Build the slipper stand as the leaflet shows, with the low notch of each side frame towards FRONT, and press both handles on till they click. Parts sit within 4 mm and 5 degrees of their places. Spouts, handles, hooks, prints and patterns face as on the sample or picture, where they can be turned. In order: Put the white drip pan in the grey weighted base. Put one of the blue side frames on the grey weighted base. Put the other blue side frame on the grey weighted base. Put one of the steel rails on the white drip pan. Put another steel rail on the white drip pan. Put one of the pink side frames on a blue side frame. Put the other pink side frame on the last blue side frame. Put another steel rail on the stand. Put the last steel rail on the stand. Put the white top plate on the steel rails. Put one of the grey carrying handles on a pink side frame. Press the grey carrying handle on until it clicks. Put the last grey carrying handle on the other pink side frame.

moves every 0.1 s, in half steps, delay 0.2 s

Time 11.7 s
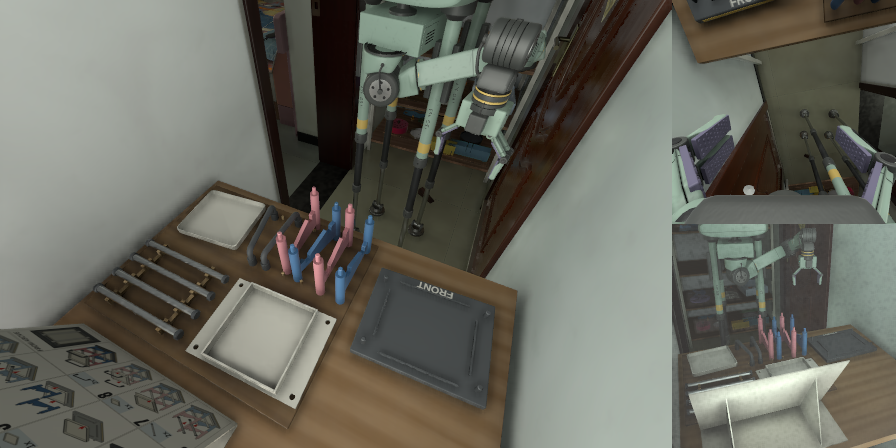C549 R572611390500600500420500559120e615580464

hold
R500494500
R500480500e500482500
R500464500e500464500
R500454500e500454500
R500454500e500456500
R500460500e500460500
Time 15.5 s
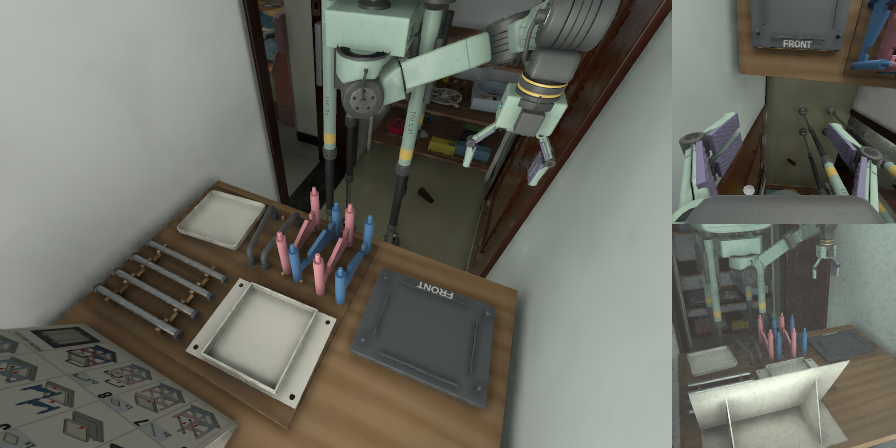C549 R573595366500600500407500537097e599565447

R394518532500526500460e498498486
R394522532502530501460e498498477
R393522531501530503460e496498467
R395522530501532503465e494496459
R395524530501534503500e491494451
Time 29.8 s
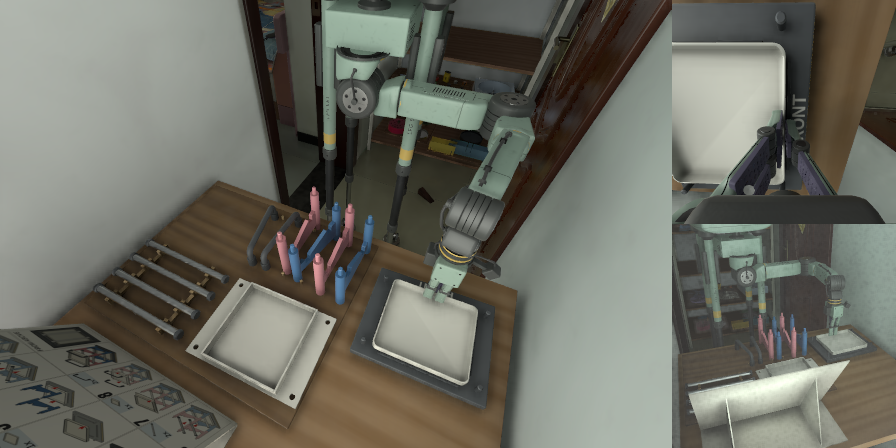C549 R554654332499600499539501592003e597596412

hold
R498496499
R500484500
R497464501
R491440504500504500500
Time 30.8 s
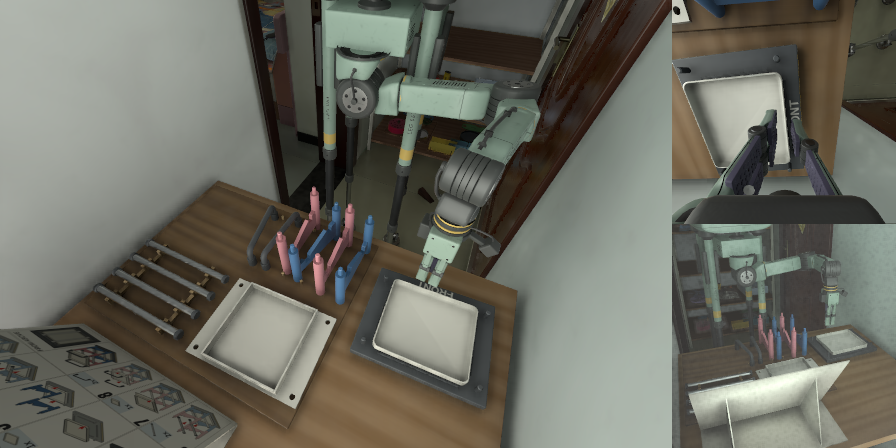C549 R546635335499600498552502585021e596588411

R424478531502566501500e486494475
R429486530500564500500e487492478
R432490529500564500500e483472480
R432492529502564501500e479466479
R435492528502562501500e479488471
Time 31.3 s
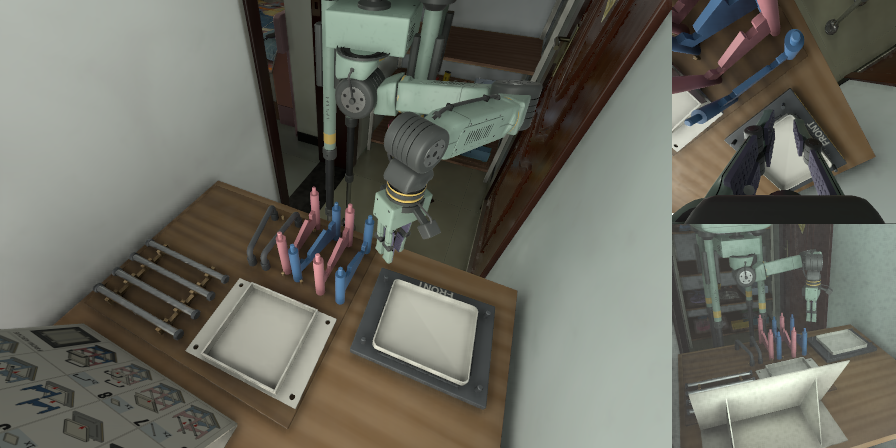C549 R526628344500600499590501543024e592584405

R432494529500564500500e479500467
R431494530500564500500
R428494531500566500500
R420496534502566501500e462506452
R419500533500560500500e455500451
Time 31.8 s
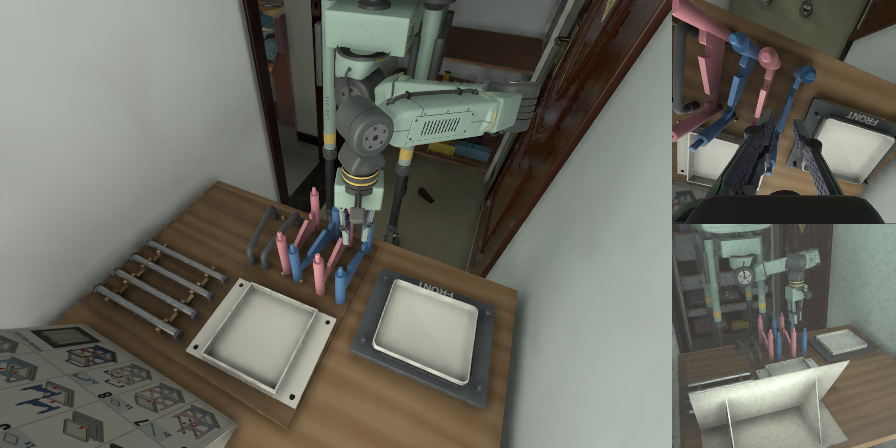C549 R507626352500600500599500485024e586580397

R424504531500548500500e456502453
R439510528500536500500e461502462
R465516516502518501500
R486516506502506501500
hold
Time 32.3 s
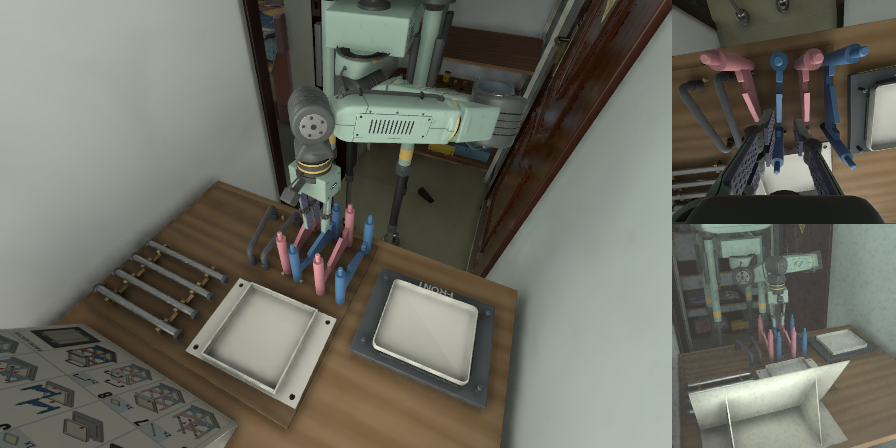C549 R489627360501600500582499442024e575581384

hold
R500500500
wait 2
R500510500
R499522502
R501542503
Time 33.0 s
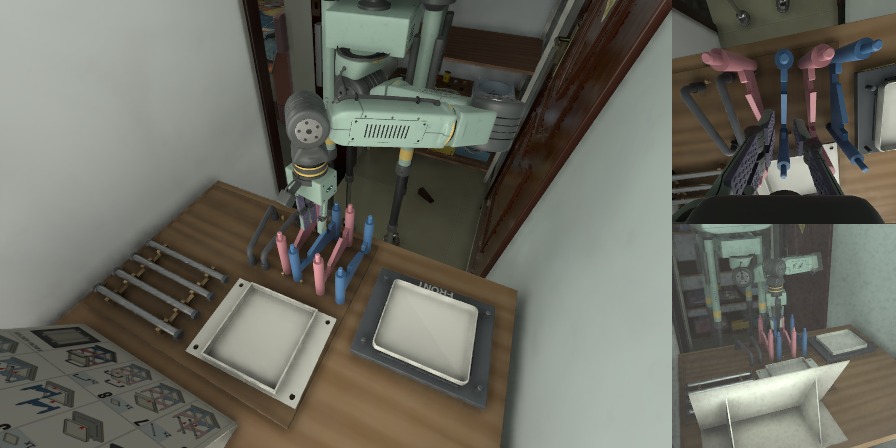C549 R488629360500600500581500441024e574582383

R502556501499500502500
R500562500e508528502
R500560500
R500544500
R500528500
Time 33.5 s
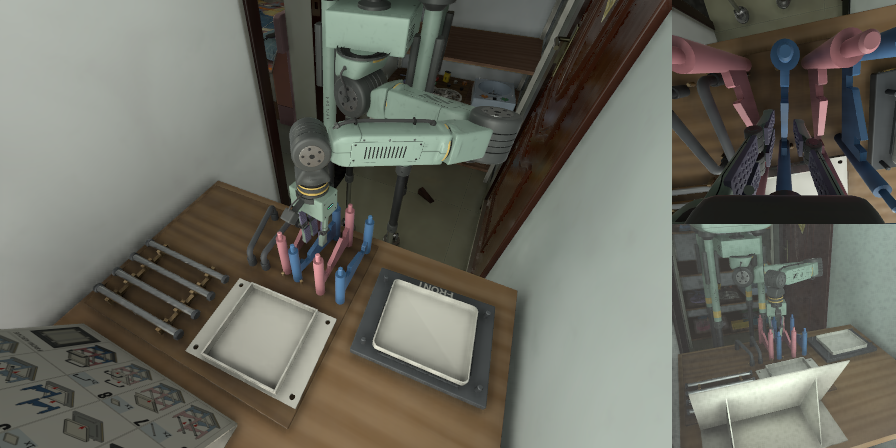C549 R488642360500600500581500442024e575588383

R500514500
hold
hold
R500498500500500500476
hold
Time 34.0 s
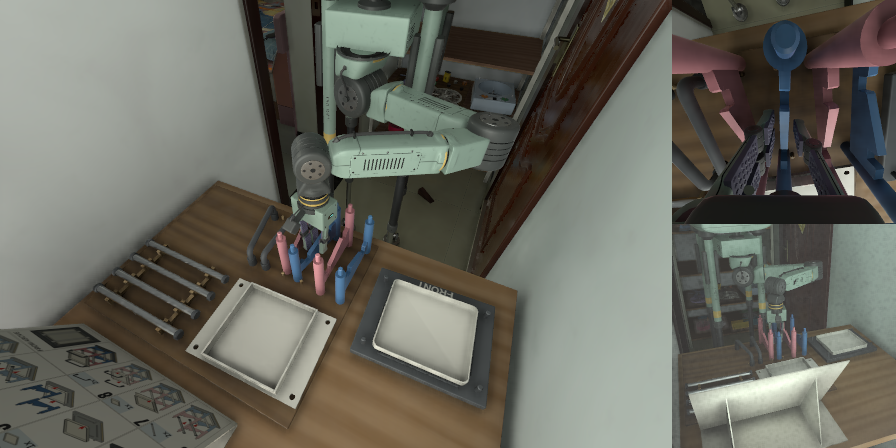C549 R488648360499600500581500442024e575592383

R500500500
hold
hold
hold
hold
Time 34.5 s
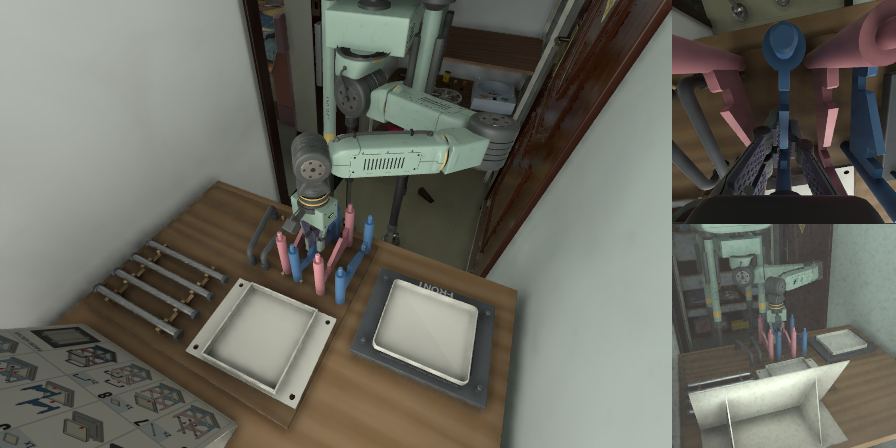C549 R488647360499600500581500442009e575592383

hold
R500488500
R500470500
R500442500e499468502
R500416500e496454503
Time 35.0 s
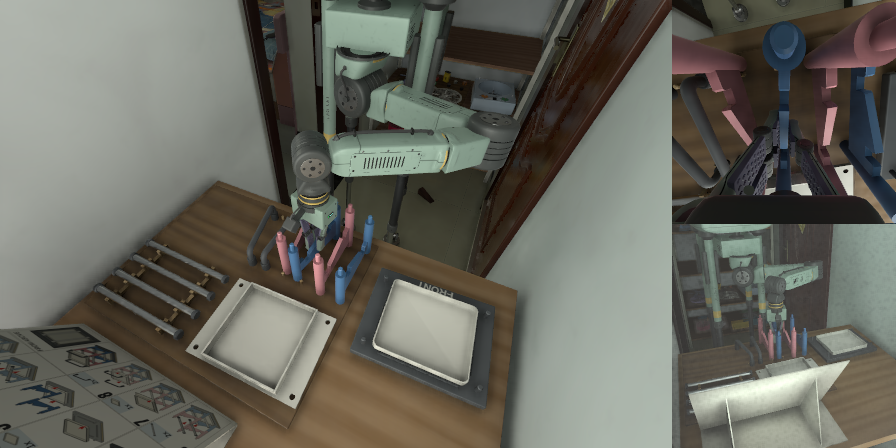C549 R488645360500600500581500442009e575591383

R504398497500498500500e493444505
R507390495501496498500e492442507
R513386491501492498500e496426518
R520390487500486500500e498414530
R531398478500476500500e504424536
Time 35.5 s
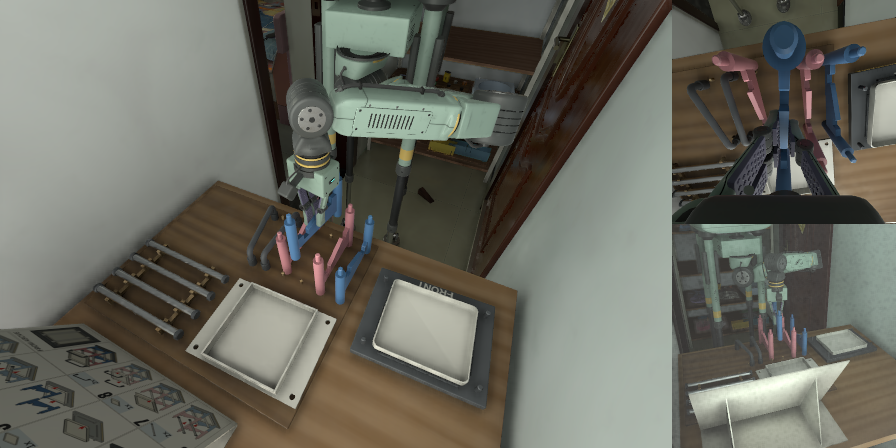C549 R489621360500600500582500443009e574580384

R545414469500466500500e507446535
R553452462500452500500e515470532
R562482457500440500500e521482535
R562508457500436500500e523504525
R558520460500436500500
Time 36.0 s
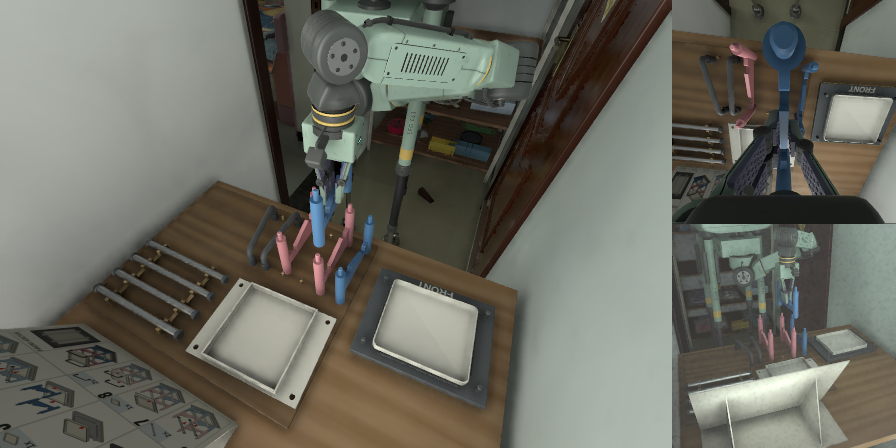C549 R501600351499600500598501479009e577563395

R555524462501434498500
R552524463499432497500e514494521
R548522466498434499500e512490521
R548520466498434499500e511492519
R547520468500436500500e508494515
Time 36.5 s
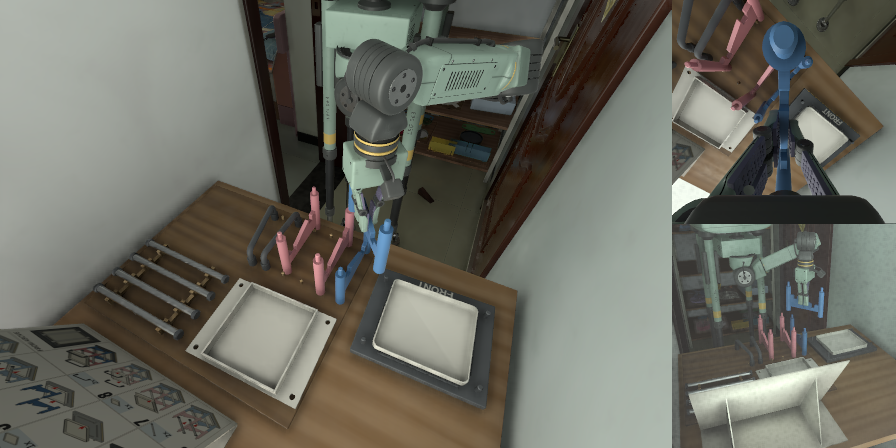C549 R515605342500600500594500534009e581564399

R547520468500436500500e504492513
R545518469498436499500e504494511
R545518469498434499500e507508504
R546520467500434500500e506510501
R547520468500434500500e504504502
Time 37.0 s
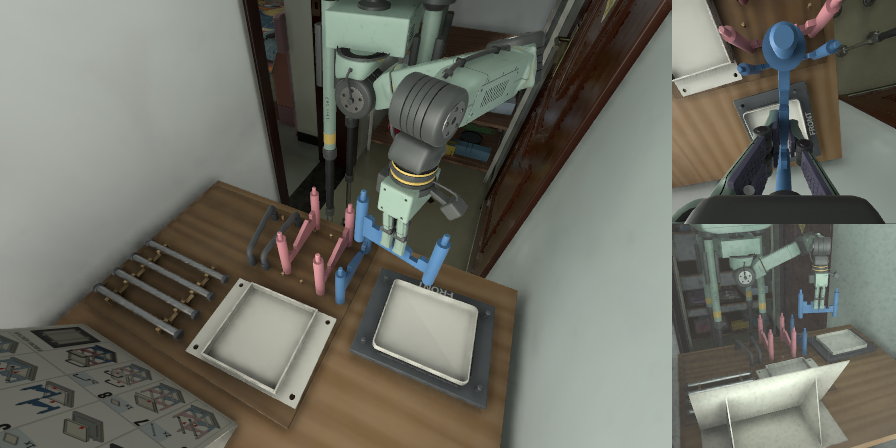C549 R527611333500600500558500582009e583562403

R545518469498436499500
R545518469498434499500e506524492
R547522468500434500500
R548524466500436500500
R551524465500434500500
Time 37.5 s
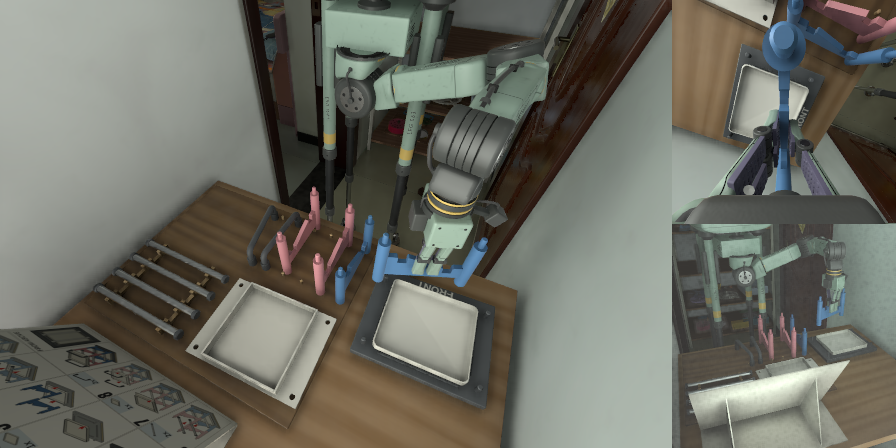C549 R541617323500600500494500600009e585567402

R551524465500434500500e496502494
R555526462498432499500
R555528461498434499500
R559534458500434500500
R565538454501436498500e488516479
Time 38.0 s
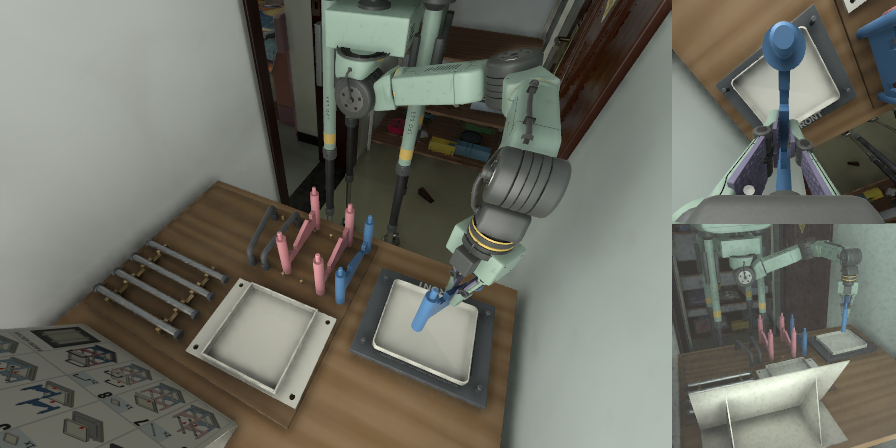C549 R556624314500600500436500577009e584570399

R566544453499442497500e487520473
R559546458498454499500e489526477
R538542472498472499500
R518532487498488499500
R504518496
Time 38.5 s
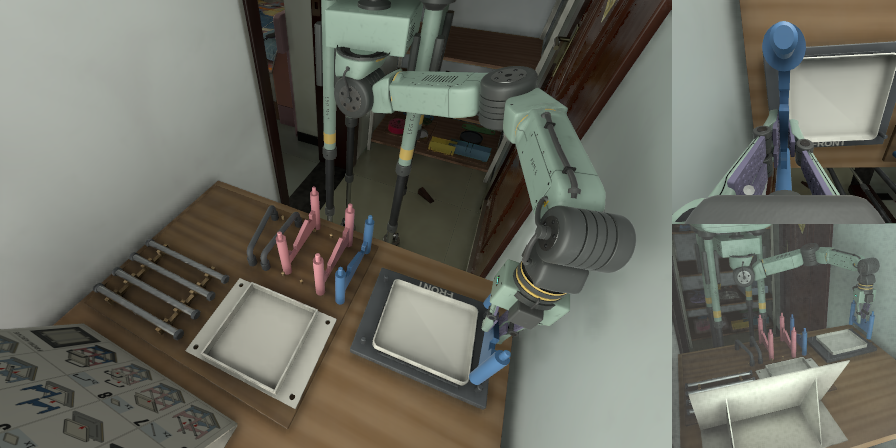C549 R571636303499600501408499540009e581576393

R500508500
R499502502500500500500
hold
hold
hold
hold
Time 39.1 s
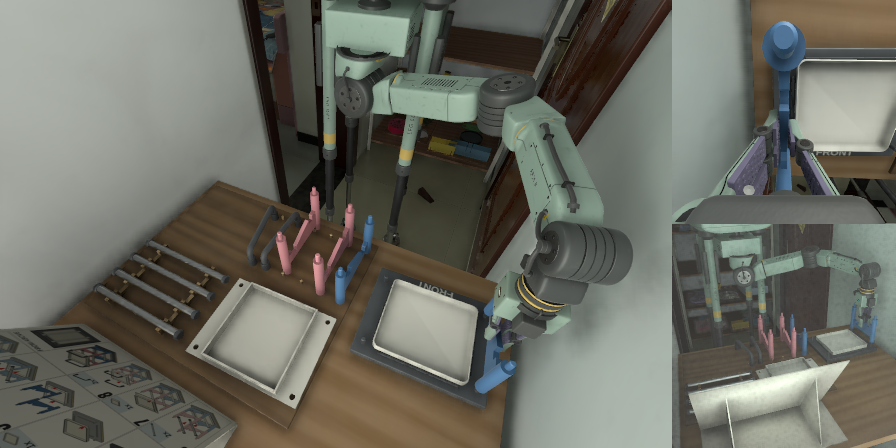C549 R572638303500600500408500539009e582578392

R500502500
R502506501501500498500
R502508501
R500510500499500497500
R500510500
R502510501
R500512500
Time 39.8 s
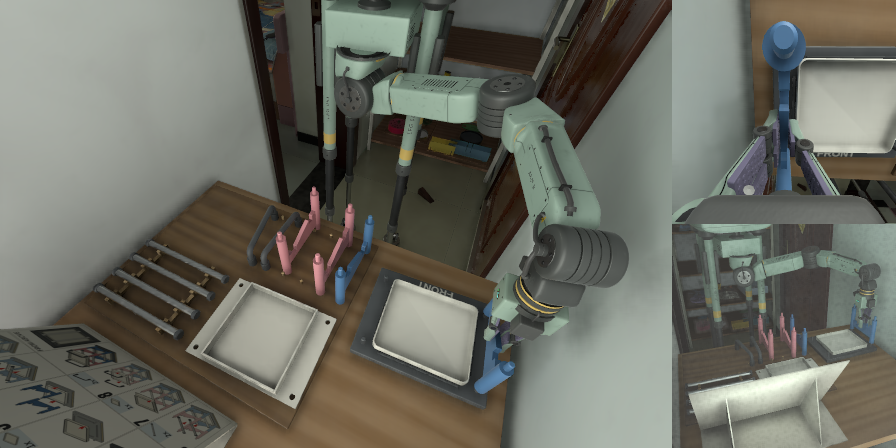C549 R572640303501600500408501539009e582578392

R500512500
R500512500
R500514500
R500514500
R500514500
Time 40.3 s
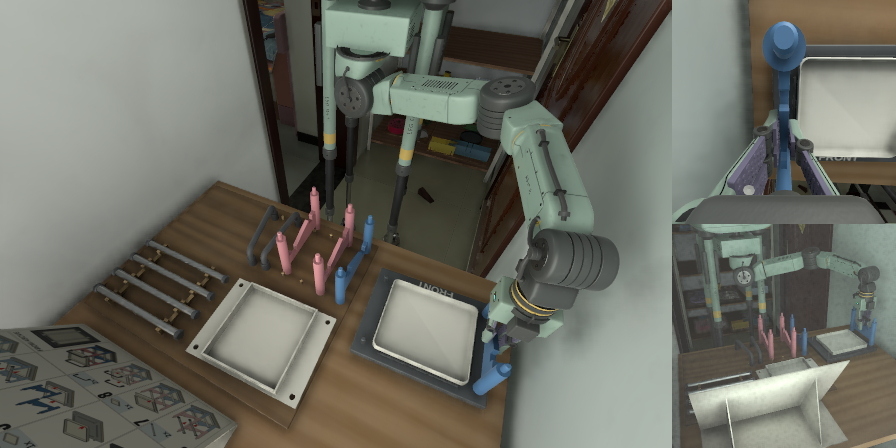C549 R572642303502600500408502539009e582580392

R500512500
R500512500
R500514500
hold
hold
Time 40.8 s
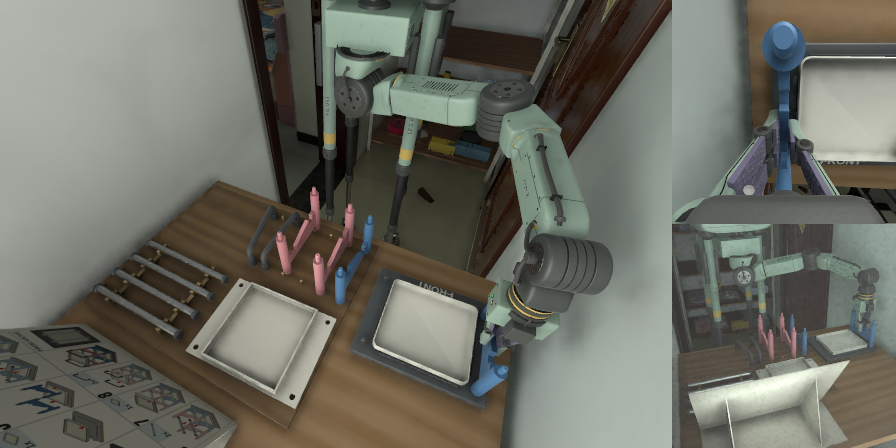C549 R572645303502600500408502539009e582581392

R500508500e500498500
R500502500500500500513e499492502
R500500500
hold
hold
R501496498
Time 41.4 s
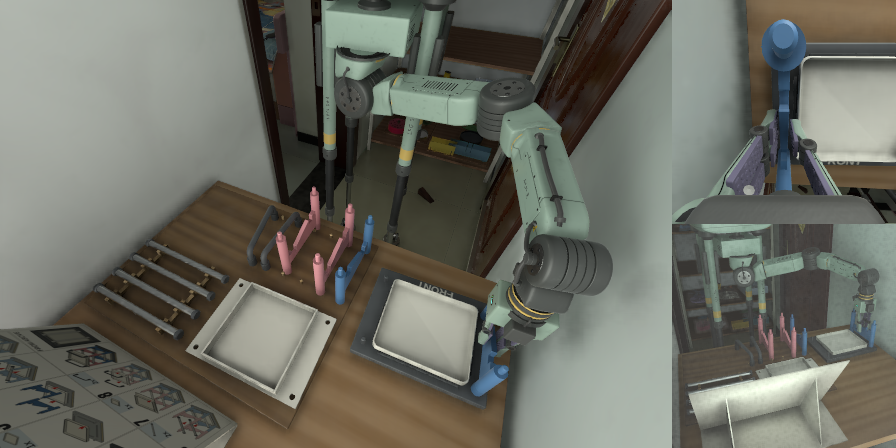C549 R572645303502600500408502539019e582580392

R501488498
R500474500
R496452503
R492438507500500500503
R474438521e500462513
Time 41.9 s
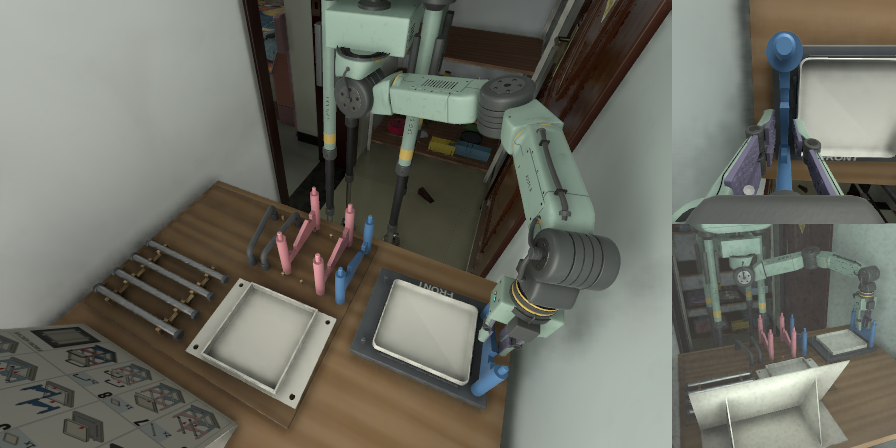C549 R572639303502600500408502539022e582578393

R451454536e505460525
R430470550502502501500e513466533
R416484561e514472534
R411492567502502501500e517490529
R410494569501502503500e518506522
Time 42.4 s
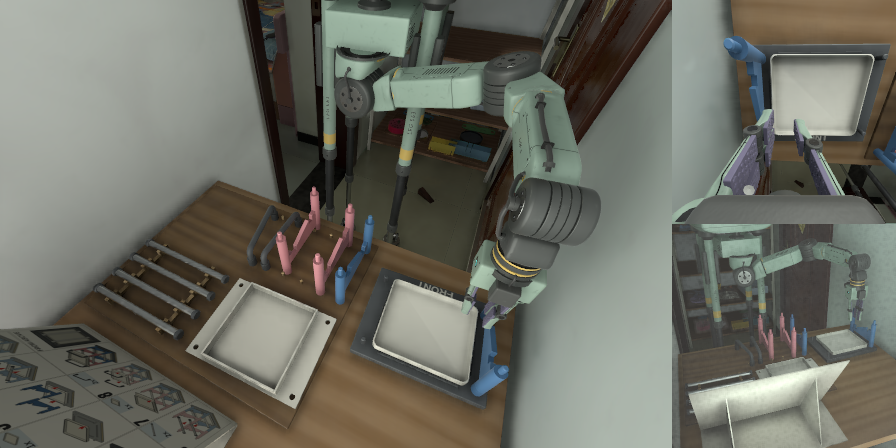C549 R558628313502600500408502540025e584568399

R411494567501502503500
R412494564501502503500
R411494565502504501500e504504502
R411494567e503516495
R409496566501502503500e496508489
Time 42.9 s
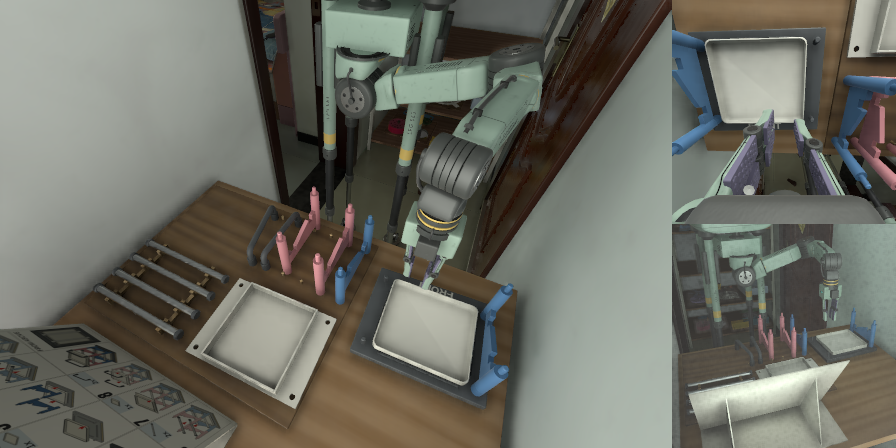C549 R534626331501600499409502542025e587568404

R412500564e490494488
R422504557e487490487
R437510545502502501500e487496485
R462516528e492500489
R482518513
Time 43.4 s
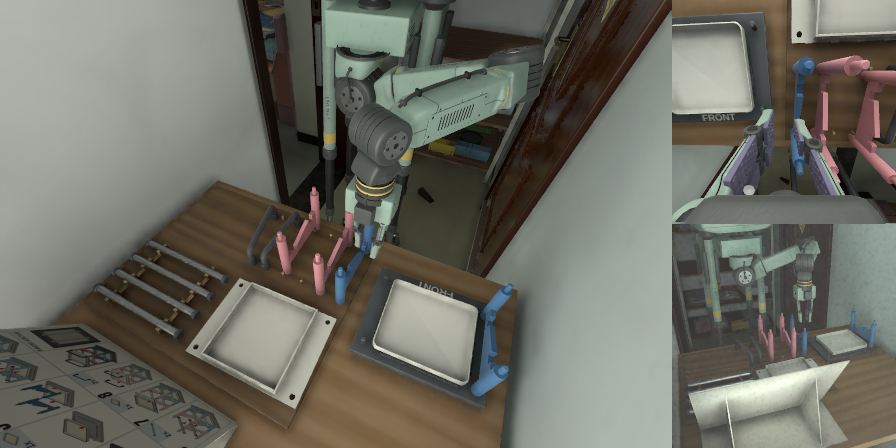C549 R514626345501600499410501543025e585568402

R494512504
hold
hold
hold
hold
R500510500
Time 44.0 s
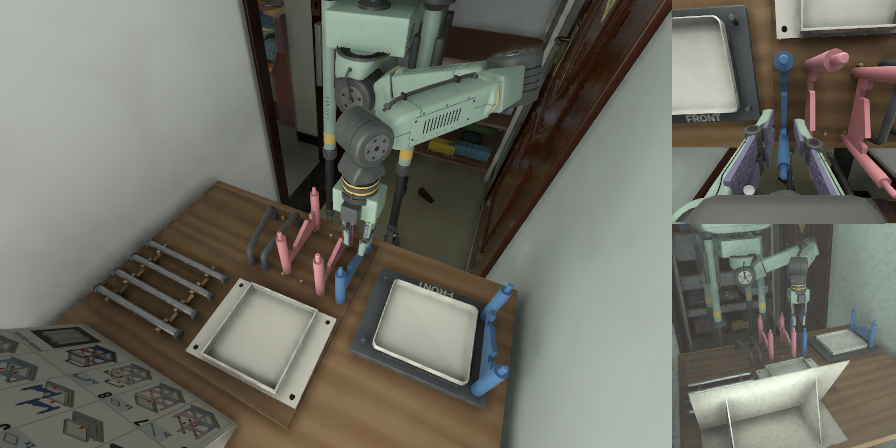C549 R510629348501600500410501543025e584568400

R500522500
R500540500
R502556501499500502500
R502562501e505530494
R500562500e504526493
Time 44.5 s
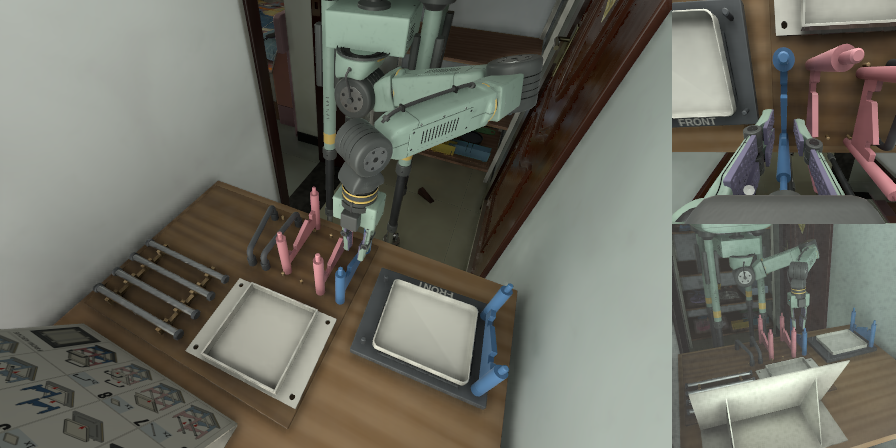C549 R510635348500600500410500544025e584570399

R498546499e501518494
R500528500e500512496
R500514500500500500500e501504498
hold
hold
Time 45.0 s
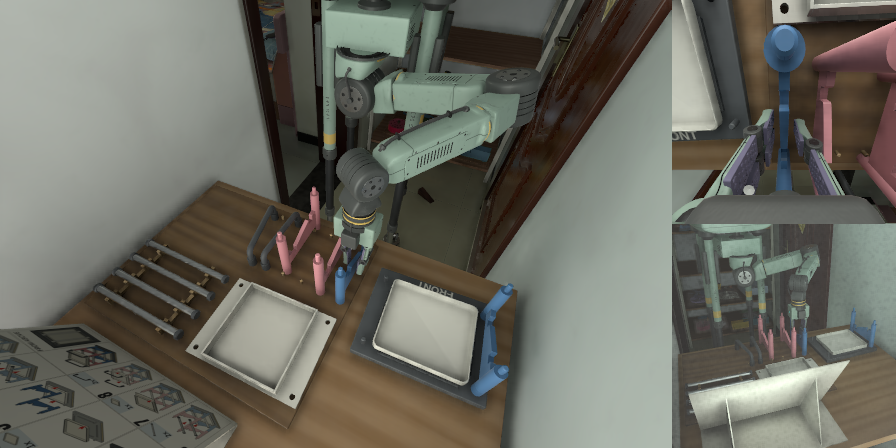C549 R510647348500600500410500543025e585577398

R500498500500500500475
hold
hold
hold
hold
hold
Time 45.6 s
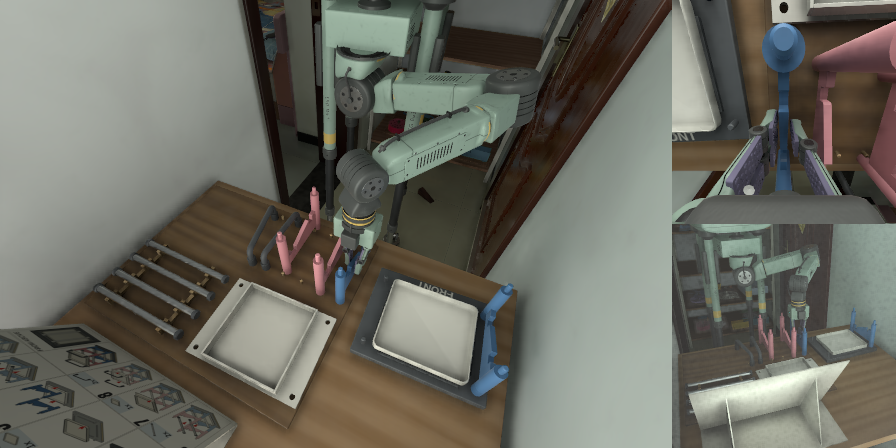C549 R510648348500600500410500543012e585577397

hold
hold
R500490500
R500478500
R502460496
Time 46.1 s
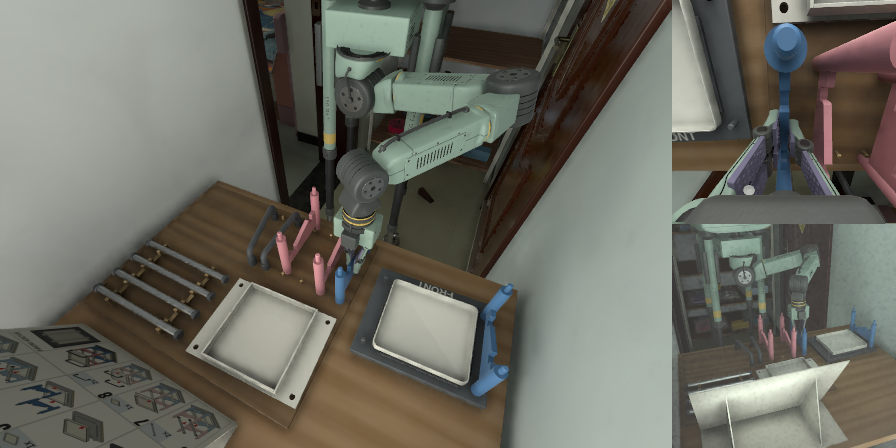C549 R510648348500600500410500543009e585577397

R505448489
R515448470500498500500
R525460445500496500500e488486492
R533476425501494498500e484494483
R536490415501494498500e481504475
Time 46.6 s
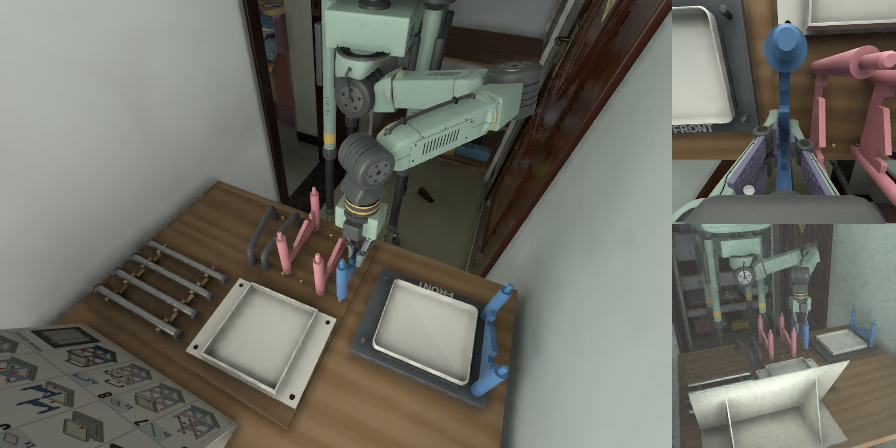C549 R511637345500600499410500543009e585573398

R531504424500494500500e483510476
R525512441e487510480
R515518465
R505518485
R502514496498500499500
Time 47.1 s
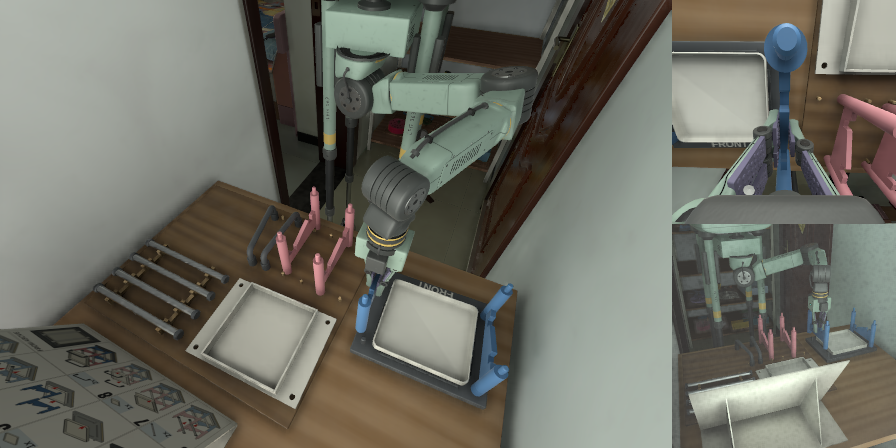C549 R520635326500600501408499539009e580574393

R500508500
hold
hold
hold
hold
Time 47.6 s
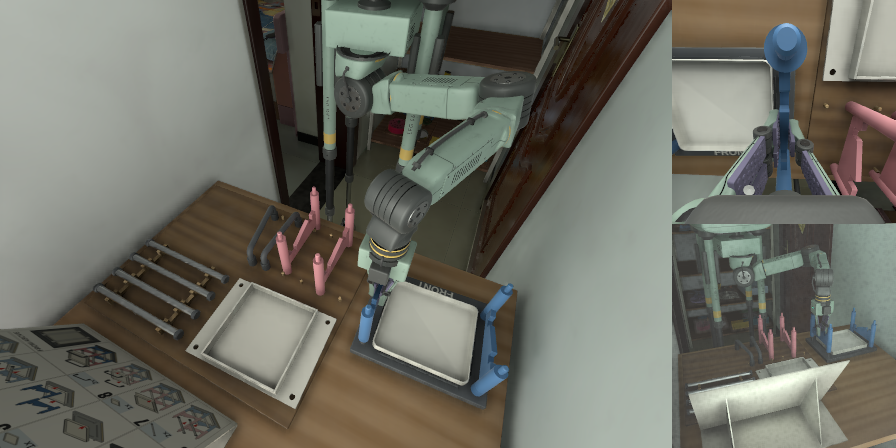C549 R521638324500600500408500539009e580576392

hold
R500502500
R500506500
R500508500
R500510500
R500510500
R499510502
R500510500
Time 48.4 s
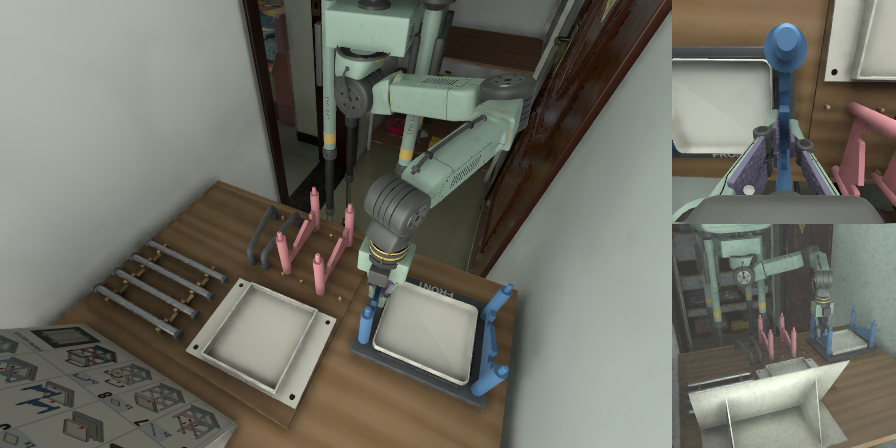C549 R521640324500600500408500539009e581577392

R500512500
R500514500
R500514500
R500514500
R500512500
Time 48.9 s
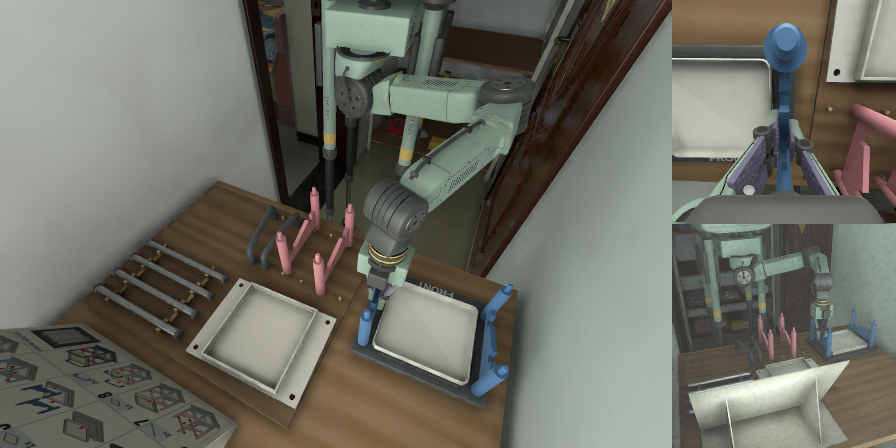C549 R520643324500600500408500539009e581579391

R500512500
R500514500
hold
R500514500
hold
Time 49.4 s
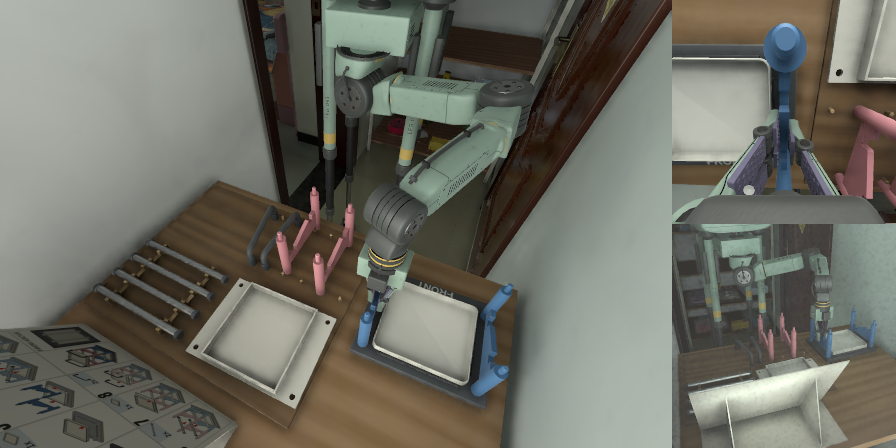C549 R521645324500600500408500539009e581580391

hold
R500508500
R500502500500500500513e499492502
hold
hold
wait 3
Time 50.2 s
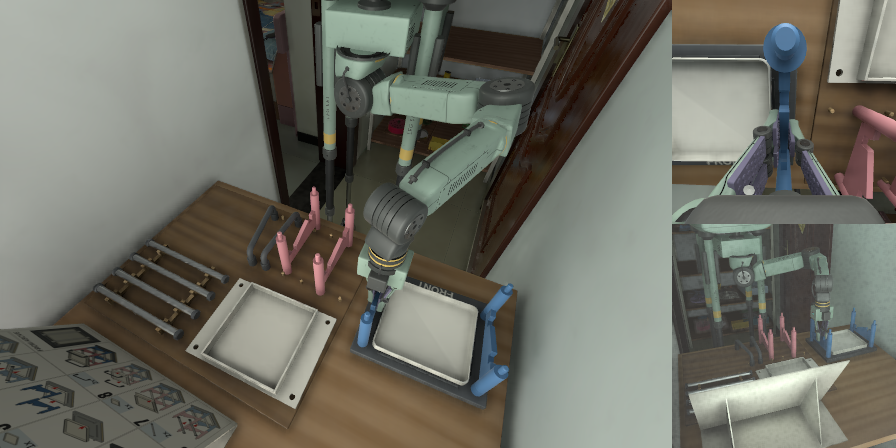C549 R521645324500600500408500539009e581579391

R500498500
hold
R500498500
R500488500
R500472500
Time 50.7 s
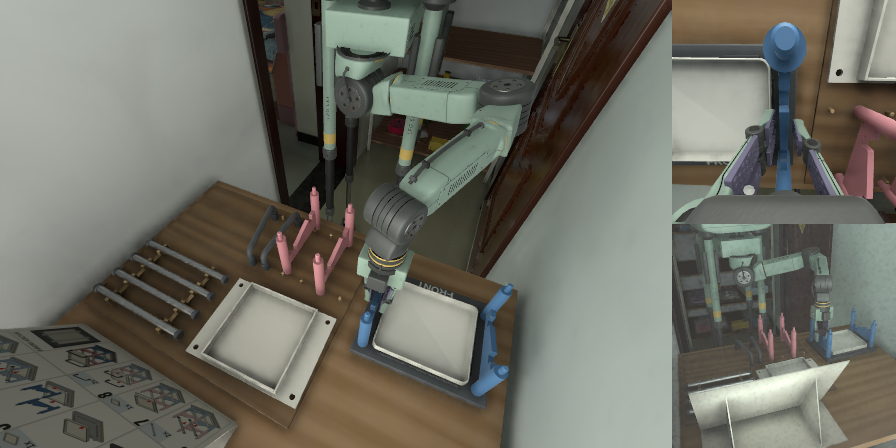C549 R521645324500600500408500539022e581579391

R499446502
R495424502501500498507
R477412506501506498500e482454500
R452414512500512500500e471454490
R428432520500520500500e463466479
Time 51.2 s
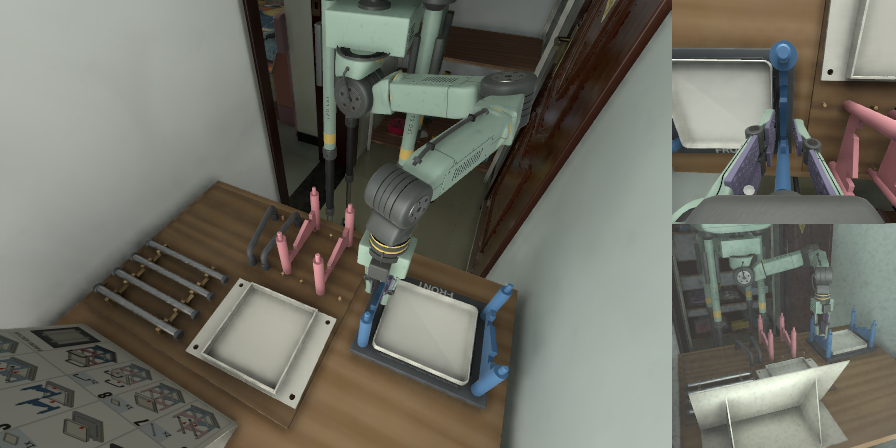C549 R520634324500600500408500538024e580574392

R410452524502530501500e457476470
R400474526502536501500e452486462
R394486528500542500500e447494458
R396496529500546500500e445498459
R394502528500548500500e441504457
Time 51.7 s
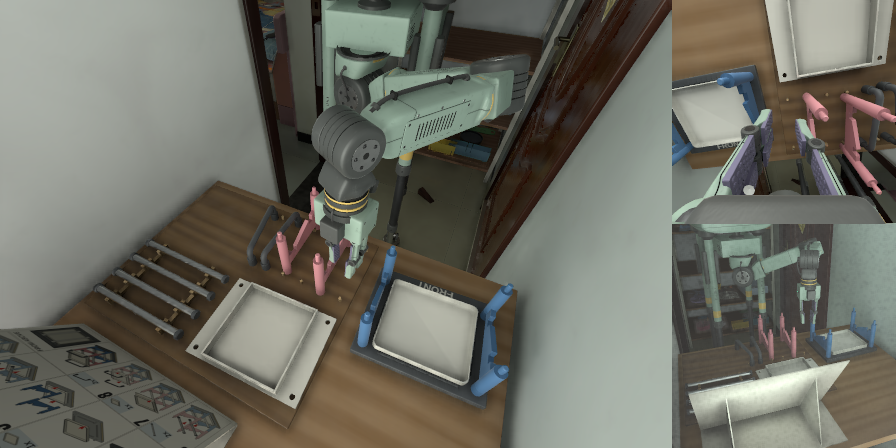C549 R497617330500600500421500561029e567565384

R394508528500552500500e436512454
R394512528500554500500e432514457
R394516530501554503500e428514460
R394518528501554503500e425516462
R396518529500554500500e421518465
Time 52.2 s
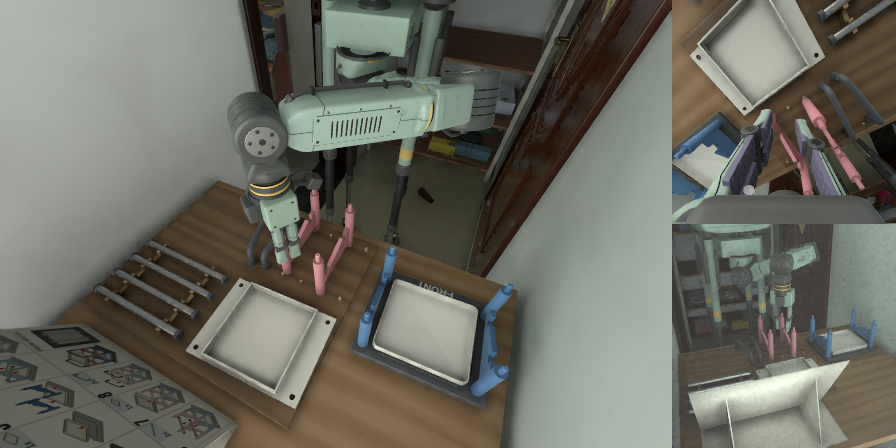C549 R472618337501600500453501588029e553567374

R394520528500554500500e415518469
R394524528499552502500e412518474
R397528527499548502500e414520479
R399532528499544502500e412524483
R399536528499540502500e410524488
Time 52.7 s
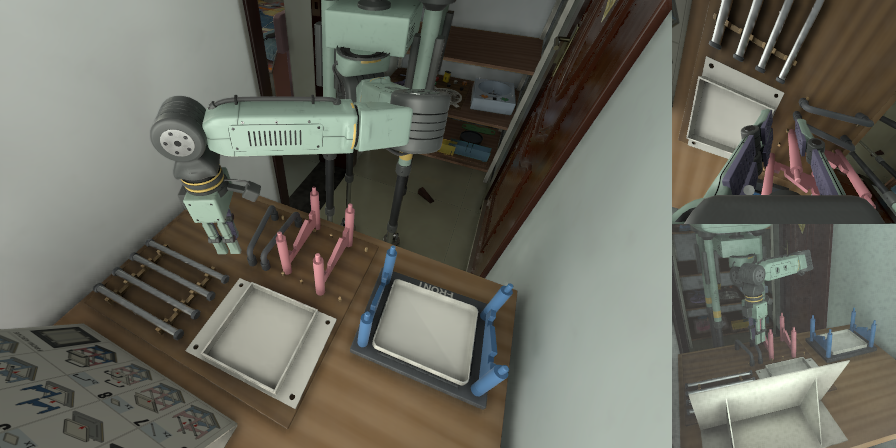C549 R443624344501600500501500600029e530571365

R402544527499536502500e410528493
R410550524499530502500e417532496
R426560519500522500500e431536499
R446564513499514502500e449536499
R472552506499506502500e480526499
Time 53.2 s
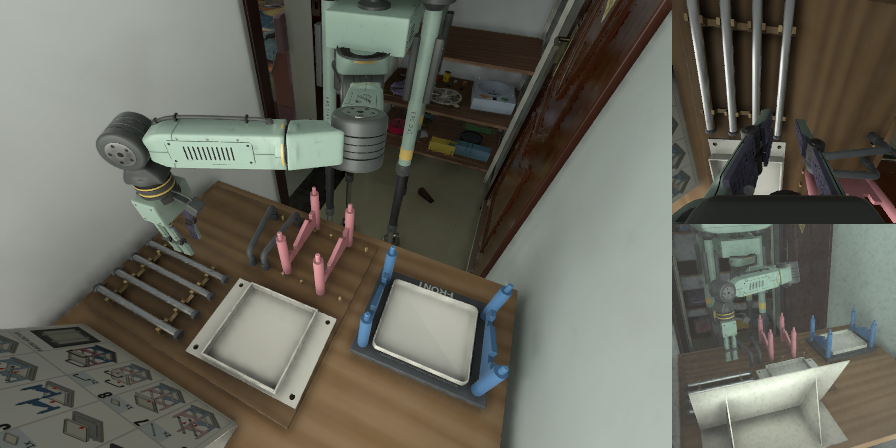C549 R415636352501600500539500592029e502581362

R490536502499502502500e496518498
R498518499e501508498
hold
hold
hold
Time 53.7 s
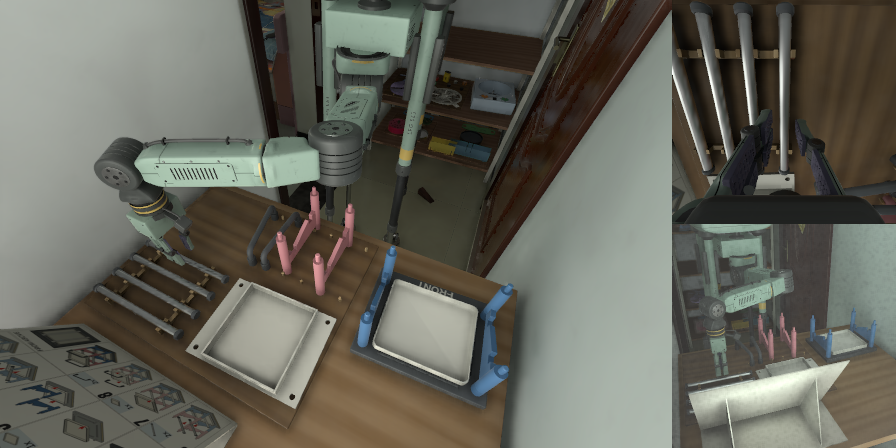C549 R409646353500600500543500590029e499585362

hold
R502508501
R501518503
R499534502
R499544502
R500540500
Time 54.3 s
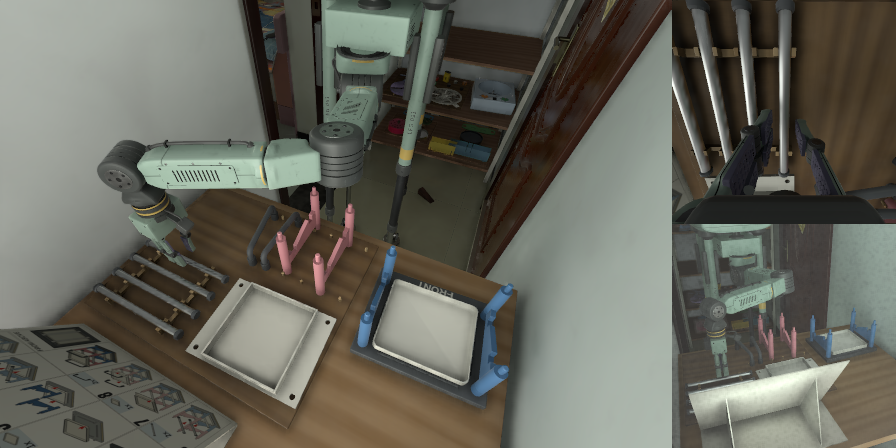C549 R409648353500600500543500590029e499586362

R500526500
R500510500
hold
R500500500
R500500500500500500471
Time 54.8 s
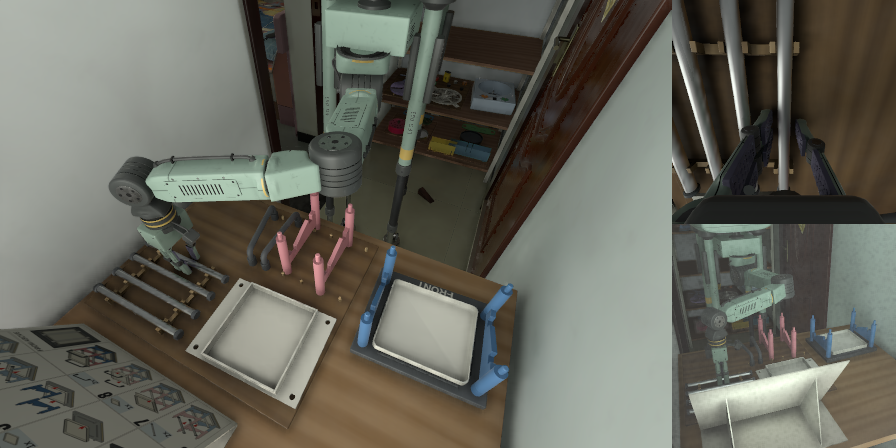C549 R409656353500600500543500590029e499590361

hold
hold
hold
hold
hold
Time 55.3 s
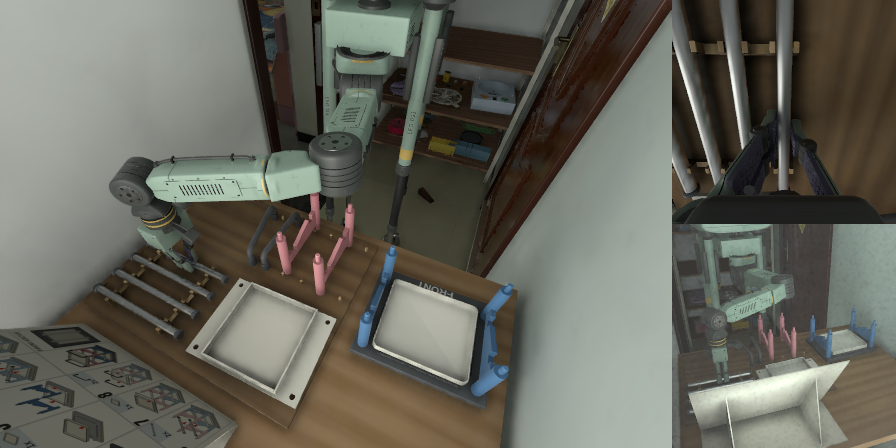C549 R409656353500600500543500590015e499590361

hold
hold
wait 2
R500488500e499484502
R500472500
R504446500
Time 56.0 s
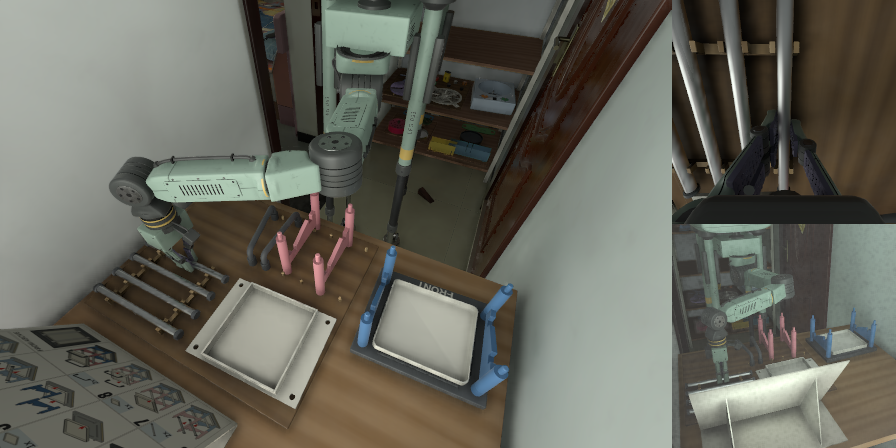C549 R409656353500600500543500590014e499590361

R513426497
R533412492
R554412487e550452503
R571422484e565454504
R585432482e580464504
